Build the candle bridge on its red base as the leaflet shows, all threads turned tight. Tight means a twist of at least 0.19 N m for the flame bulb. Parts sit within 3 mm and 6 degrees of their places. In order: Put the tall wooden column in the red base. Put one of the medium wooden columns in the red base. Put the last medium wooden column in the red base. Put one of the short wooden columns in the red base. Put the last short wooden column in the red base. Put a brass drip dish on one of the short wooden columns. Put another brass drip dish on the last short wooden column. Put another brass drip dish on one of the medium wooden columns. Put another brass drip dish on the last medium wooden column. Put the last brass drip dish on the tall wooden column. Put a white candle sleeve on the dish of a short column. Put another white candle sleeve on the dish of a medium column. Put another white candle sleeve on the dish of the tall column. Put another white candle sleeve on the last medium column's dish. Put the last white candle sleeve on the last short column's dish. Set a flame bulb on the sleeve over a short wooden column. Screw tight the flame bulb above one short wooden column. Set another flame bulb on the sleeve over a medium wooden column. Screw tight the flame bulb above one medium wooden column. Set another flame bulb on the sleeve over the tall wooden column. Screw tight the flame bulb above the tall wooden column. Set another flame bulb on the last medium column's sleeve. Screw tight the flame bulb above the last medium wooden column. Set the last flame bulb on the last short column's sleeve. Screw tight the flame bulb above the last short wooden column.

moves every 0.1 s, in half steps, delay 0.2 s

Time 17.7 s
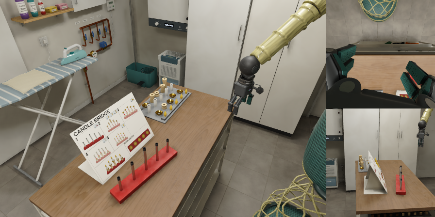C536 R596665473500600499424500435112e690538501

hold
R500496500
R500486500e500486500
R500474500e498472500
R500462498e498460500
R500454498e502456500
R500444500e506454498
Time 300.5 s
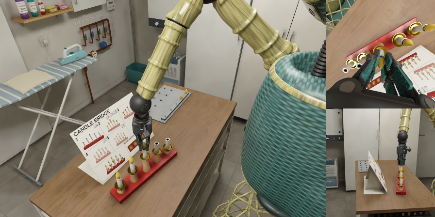C536 R477682430500600499402500521015e539525459

R500496502500558500500
R500496502500526500500
hold
R502496500
hold
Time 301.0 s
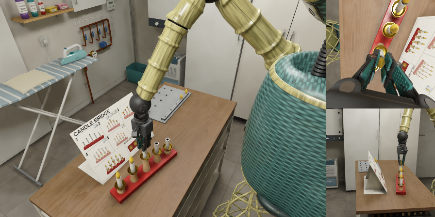C536 R477682430500600499421501561015e539524454

R500496500500498500513
R500496502
hold
hold
R500500498500484500500
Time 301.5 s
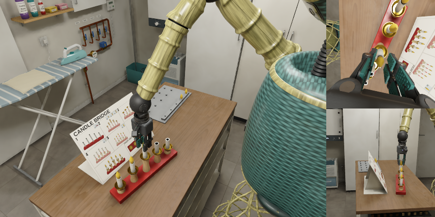C536 R477681430500600499421501561028e539523454

R502500498500458500500
R502500500500430500500e497514558
R500502502500406500500
R500502502500396500500e496528582
R500500500500394500500
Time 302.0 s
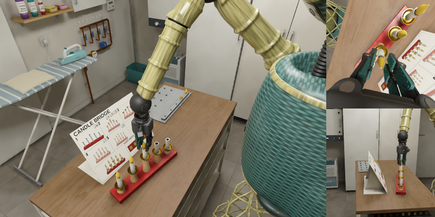C536 R477681430500600499401500516028e538526464

R500500498500392500500e498534582
R500500498500392500500
R500500500500394500500e498544578
R500500500500392500500
R500502500500392500500e499548570
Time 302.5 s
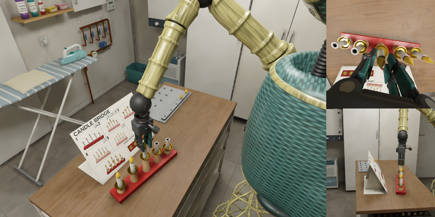C536 R477681430500600499433500426028e538536485

R500500498500392500500
R500500498500394500500e499548558
R500500498500394500500
R500502500500394500500e500546548
R500500498500392500500
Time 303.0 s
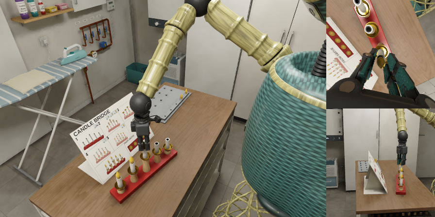C536 R477681430500600499528499404028e538549502

R500500498500392500500e501544540
R500500500500392500500
R500502500500392500500e502540532
R500500498500392500500
R500500498500392500500e502536528
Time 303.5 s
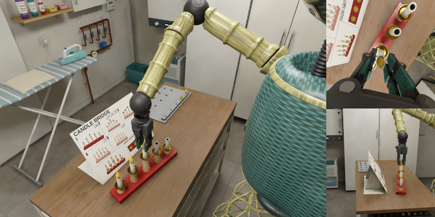C536 R477681430500600499596500472028e538560512

R500500498500396500500
R500502500500398500500e502532522
R500500500500396500500
R502500500500398500500e504530522
R500498498500398502500
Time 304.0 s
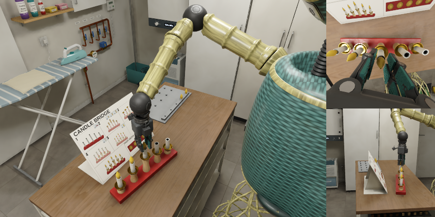C536 R477682430500600499577500564028e539568517

R500502498500396500500e503528518
R500500500500398500500
R500502500500402500500e503524514
R500498500500412500500
R500500498500430500500e501514508
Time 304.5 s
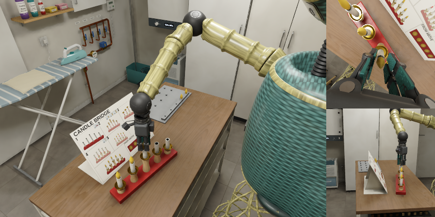C536 R477682430500600499492501600028e539575521

R500500498500462500500
R500500500500488500500
R500500500
hold
hold
